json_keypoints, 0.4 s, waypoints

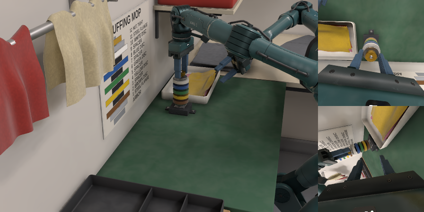R 448 -122 113, 59 66 -46, -31 -35 -89, 50. L 572 4 156, 0 0 -100, 20 98 0, 44. Base. Camera 229 1330 700, 28 -85 -44, -95 -30 -1
{"right": {"points": [377.1, -201.5, 168.3, 458.8, -110.1, 144.0, 437.2, -134.4, 81.6]}, "left": {"points": [572.3, 3.3, 275.6, 578.0, 35.2, 155.7, 565.5, -27.7, 155.5]}, "base": [0.0, 0.0, 0.000]}

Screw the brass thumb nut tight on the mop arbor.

{"right": {"points": [377.0, -201.6, 168.4, 458.8, -110.2, 144.1, 437.1, -134.5, 81.7]}, "left": {"points": [572.3, 3.5, 276.0, 553.3, 29.8, 156.1, 590.2, -22.8, 155.9]}, "base": [-0.1, -0.2, 0.000]}
